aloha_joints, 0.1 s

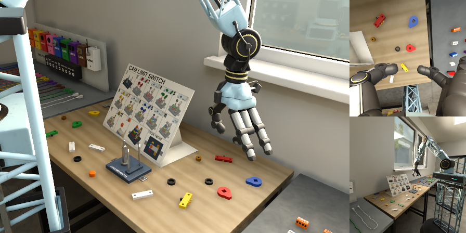R joints 83 38 -12 108 13 35 70, 43 -633 203, 0 0 -100, -99 -14 -1, 44, tips 0 -35 158, 30 125 157, 0 33 160, -30 125 157. Torso joints 675. Camera -610 -166 636, 83 -37 -43, -39 -92 3
[1.441, 0.661, -0.203, 1.889, 0.225, 0.616, 1.215, 0.29, 0.000, -0.035, 0.158, 0.030, 0.125, 0.157, 0.000, 0.033, 0.160, -0.030, 0.125, 0.157, 0.675]

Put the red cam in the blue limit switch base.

[1.439, 0.655, -0.207, 1.890, 0.226, 0.620, 1.214, 0.30, 0.000, -0.035, 0.158, 0.030, 0.125, 0.157, 0.000, 0.033, 0.160, -0.030, 0.125, 0.157, 0.649]
